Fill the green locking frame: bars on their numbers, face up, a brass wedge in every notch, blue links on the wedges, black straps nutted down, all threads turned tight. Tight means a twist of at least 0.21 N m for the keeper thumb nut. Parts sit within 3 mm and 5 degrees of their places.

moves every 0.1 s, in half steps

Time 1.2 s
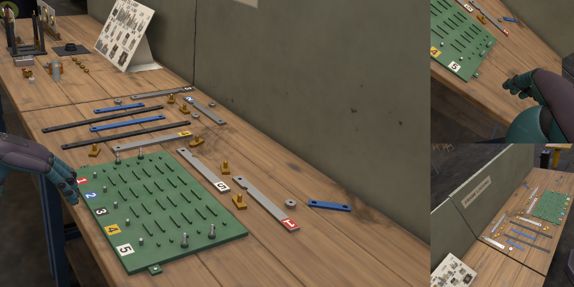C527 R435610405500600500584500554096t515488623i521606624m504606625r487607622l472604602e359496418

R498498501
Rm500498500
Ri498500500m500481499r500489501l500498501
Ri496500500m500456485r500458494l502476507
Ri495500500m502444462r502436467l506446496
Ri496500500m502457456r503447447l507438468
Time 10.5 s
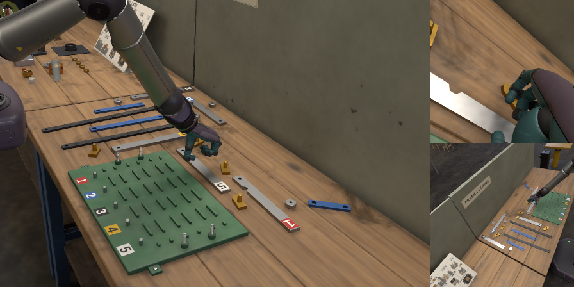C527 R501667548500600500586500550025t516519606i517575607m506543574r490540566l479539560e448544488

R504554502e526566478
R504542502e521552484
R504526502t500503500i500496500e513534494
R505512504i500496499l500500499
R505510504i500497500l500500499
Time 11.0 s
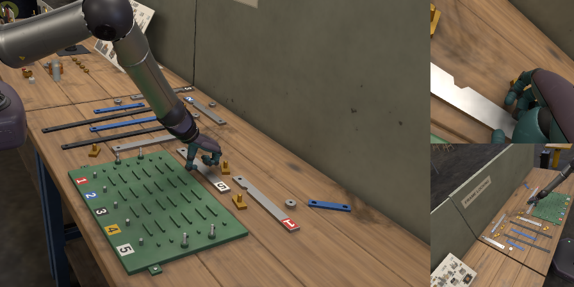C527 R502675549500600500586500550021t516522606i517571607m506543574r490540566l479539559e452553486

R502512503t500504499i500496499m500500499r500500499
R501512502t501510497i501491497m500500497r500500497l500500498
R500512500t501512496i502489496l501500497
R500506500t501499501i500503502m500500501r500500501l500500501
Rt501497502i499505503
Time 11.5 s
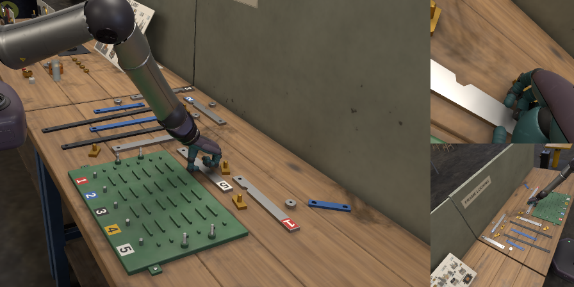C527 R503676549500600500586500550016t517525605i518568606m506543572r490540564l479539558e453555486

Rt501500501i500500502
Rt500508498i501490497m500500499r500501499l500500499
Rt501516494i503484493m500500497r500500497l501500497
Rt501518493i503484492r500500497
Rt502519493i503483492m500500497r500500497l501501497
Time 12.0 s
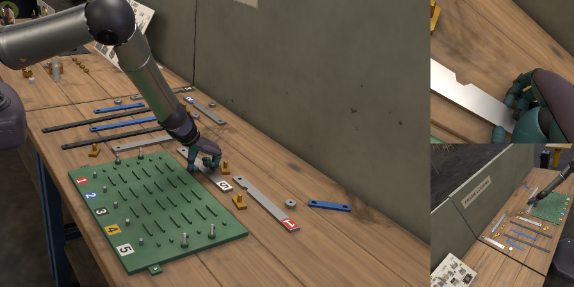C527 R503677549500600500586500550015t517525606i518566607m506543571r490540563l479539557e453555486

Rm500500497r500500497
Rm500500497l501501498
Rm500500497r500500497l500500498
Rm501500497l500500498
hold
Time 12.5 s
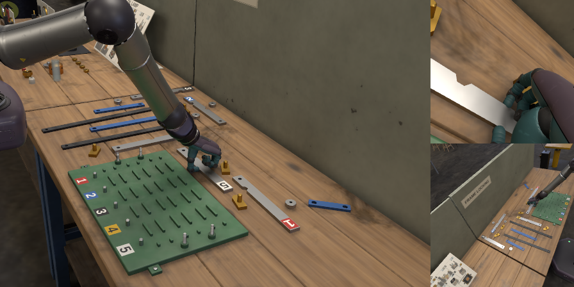C527 R503676549500600500586500551014t517526607i517566608m506544566r490540559l479540553e453555486

Rm500500497r500501498l500501498
R500496500
R500490500
R500476500m500501499r500501499l500501499
R497456499
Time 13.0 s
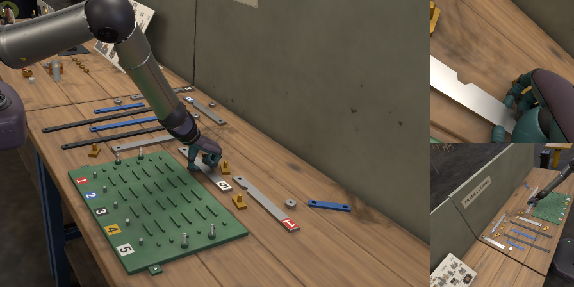C527 R503676549500600500586500550014t518526607i517566608m506544564r490541557l478541552e452554486

R497434495500496500500
R497416488500492500500i504482489m500501499r499501499
R496420472500484500500
R494436454499472498500
R492462436499464498500
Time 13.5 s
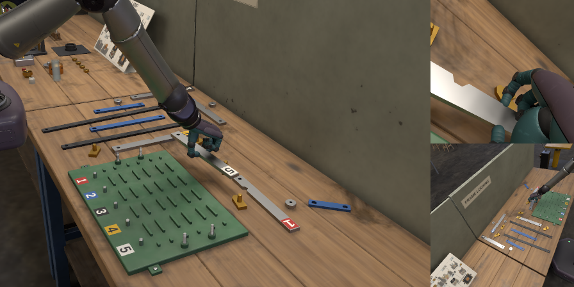C527 R502661545500600500580500559015t518526607i522566609m506545562r490542556l478542551e446540487

R491480424499456498500
R492490422500454500500
R491494420500452500500
R491496420500452500500
R491496420499452498500e488508453
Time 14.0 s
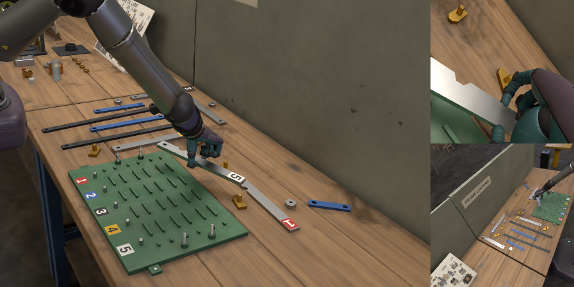C527 R501660528501600499556500583014t518526607i522566609m506545562r489542556l478542551e442540474

R491496420499454498500e490510459
R491494420499454498500e490510463
R491496420499454498500e491514465
R491496420499454498500e494516468
R489496421500452500500
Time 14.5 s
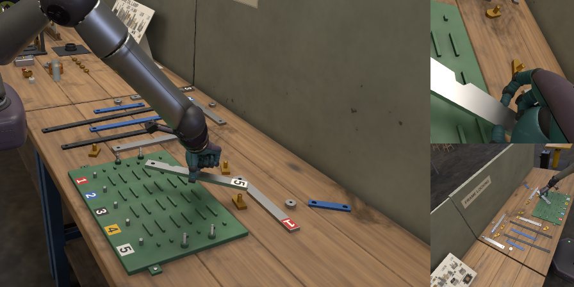C527 R499660512503600499526500597014t518526607i522566609m506545562r489542556l478542551e439542465

R489494421500452500500
R491494420500452500500t502518491r500501499
R491496420499454498500
R491496420499454498500
R491494420499454498500
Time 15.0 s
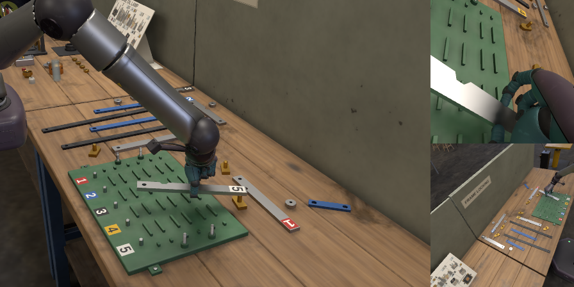C527 R497660495504600500492500600014t518526607i522566609m506545562r490543556l478542551e439547459

R489494421499452498500
R492494422502452499500
R491498424502454499500
R491504424502456499500t503518492
R491510434499462498500
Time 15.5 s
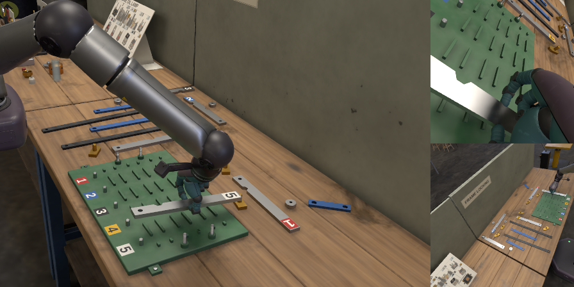C527 R496661479505600503459499591014t519526607i522566609m506545562r490543556l478542551e439553455

R492512451499470498500
R495510470500480500500
R496504486
R497500495
hold
R498496501497500499500
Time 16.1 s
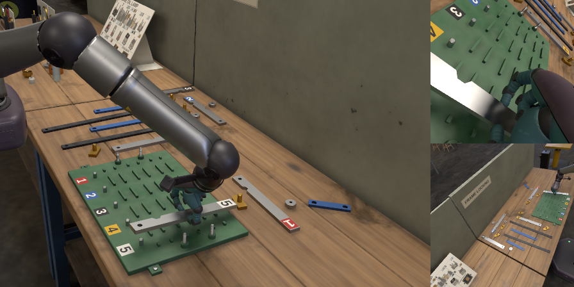C527 R495663473504600503449499586014t519526607i522566609m506545562r490543556l478542551e441558455

hold
R498494501
hold
R497496502502500496500
R498500504506500491500
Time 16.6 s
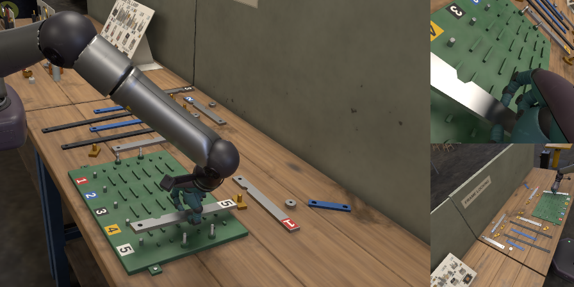C527 R495664474505600503449500586014t519526607i522566609m506545562r490543556l478542551e441558455

R497504507510500486500
R497506507511500483500
R497508507512500485500t503518491
R498508504508500487500
R498512504
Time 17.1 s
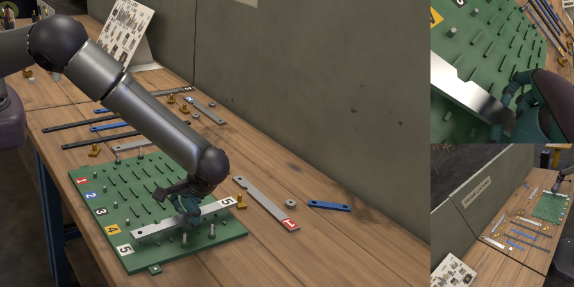C527 R496666475515598510449499586015t520526607i522566609m506545562r490543556l478542551e438558450

R497512502
R497508502
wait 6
R497494502
hold
hold
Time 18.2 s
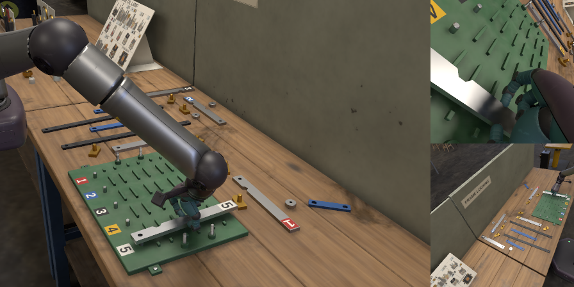C527 R496668475516598510449499586015t520526607i522566609m506545562r490543556l478542551e438560450

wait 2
R497486499
R497478499502500499500t503518491
R499474498502500496500
R499478498504500492500
R499490498
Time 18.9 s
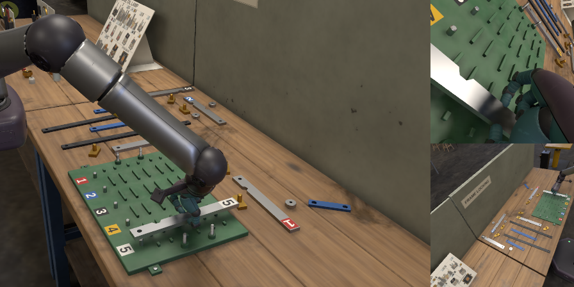C527 R496665475517598511449499586015t521526607i522566609m506545562r490543556l478542551e437558449

R499502498504500495500
R499510498
R499514498
R497510499
hold
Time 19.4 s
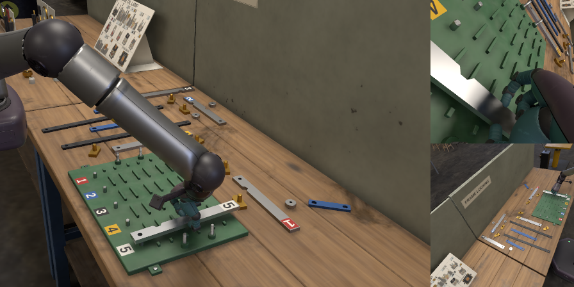C527 R496668475519597513449499586015t521526607i522566609m506545562r490543556l478542551e436560448

hold
hold
R496486501
R497478499
R499472498502500496500
R499476496504500492500
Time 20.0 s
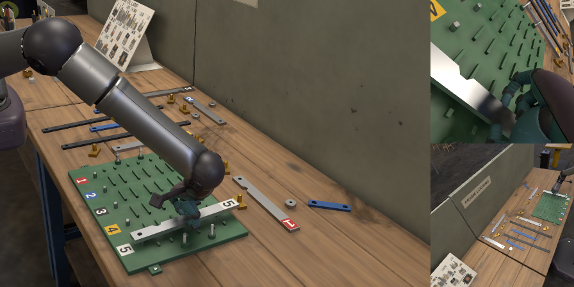C527 R496666475520597513449499586015t521526607i522566609m506545562r490543556l478542551e436559448

R499488496504500492500
R501500497503500493500
R499510498
R497514499
R497510499
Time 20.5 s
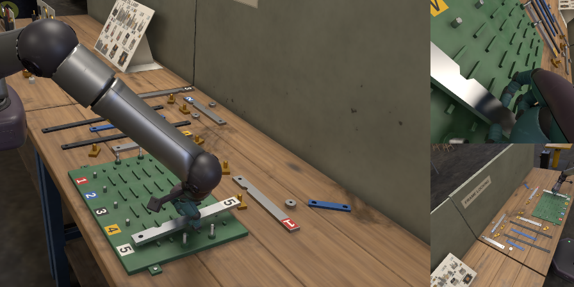C527 R497667474524596515449499586015t522526607i522566609m506545562r490543556l478542551e435560446

hold
hold
hold
R498498501497500502500
R498502501495502503500
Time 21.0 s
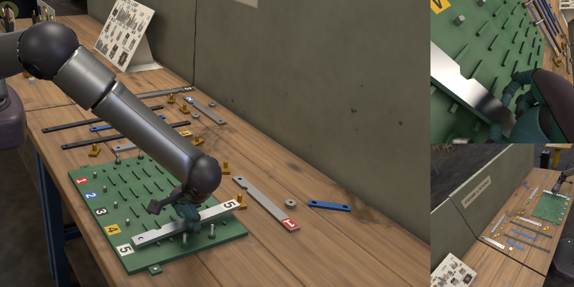C527 R497668474524596515449499586015t522526607i522566609m506545562r490543556l478542551e435561446

R498508501494502506500
R498514501496500505500
R498516501496500505500
R498514501496500505500
R497508499
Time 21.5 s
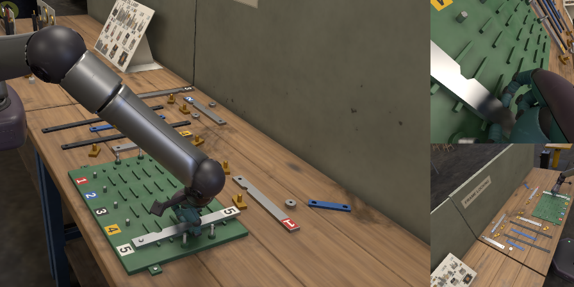C527 R497672474520597512449500586015t522526607i522566609m506545562r490543556l478542551e438563448

hold
hold
hold
R498500501t501510496i499489494
Rt500501500i500499500
Rt500498500i500502500
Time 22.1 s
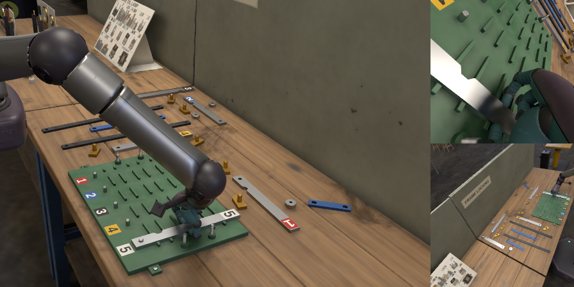C527 R497672474519598511450500586015t521526607i521566608m506545562r490543556l478542551e438564448

Rt500495500i501504500
Rt498493499i499508499m500499503r500499502l500499501
Rt496494499i497508499m500499506r501497503l500500503
Rt496498499i497504499r500498506l500499504
Rt497501500i497500500m500500506r500499504l501497504
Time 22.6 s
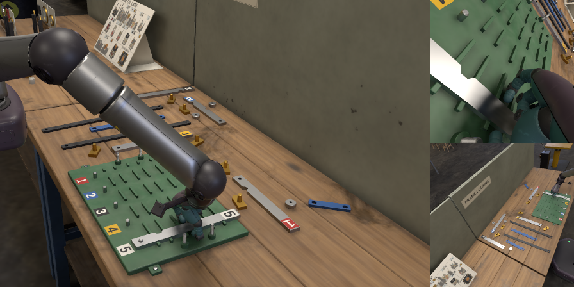C527 R497672474519598511450500586026t518518607i519575608m506544567r490540559l478541553e438564448

Ri498499500m500500506r500500503l501498505
Rr500500502
Ri499500500r500500502
Rm500500502r500500502l500500502
Rr500500502
Rr500500502
R497496499r500500502
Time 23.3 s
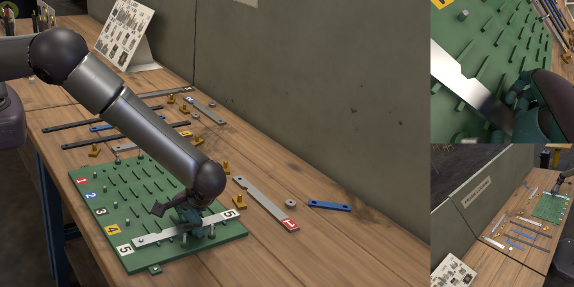C527 R497672474519598511450500586024t517520607i517574608m506544575r490540565l478539560e438564448

R498488501
R498476501
R504458507498506501500
R510444512499514503500t500499500i500501500
R524450522498526504500
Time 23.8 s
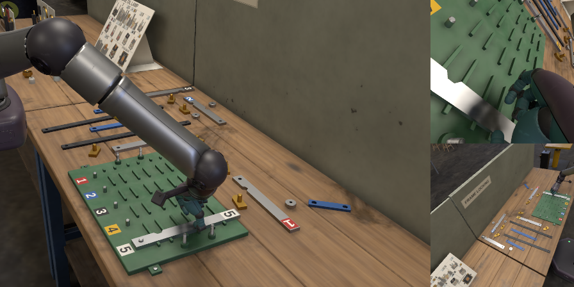C527 R498666475519598510453500588024t517520607i517574608m506544575r490540566l478539560e437560449

R538464532499540506500
R553482544497554507500
R565490555498568508500
R576496565499578510500
R584498569499586510500
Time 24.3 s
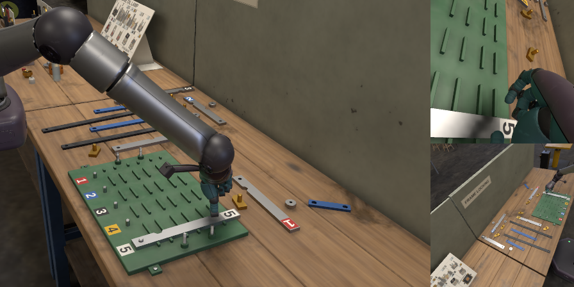C527 R511663485515599501495500600025t517519607i517575608m506544575r490540566l478539560e439556454

R588498572500590512500
R589498571502590511500e533488569
R589496571504590509500
R588496569505590508500
R584496567505586508500
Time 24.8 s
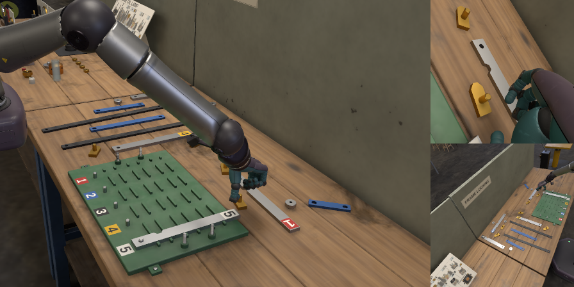C527 R530663499505600497556500583025t517519607i517575608m506544575r490540566l478539560e447554468

R578498561506580506500
R567500552505568504500
R553504541504556502500
R538510528504540502500
R523512521503526501500
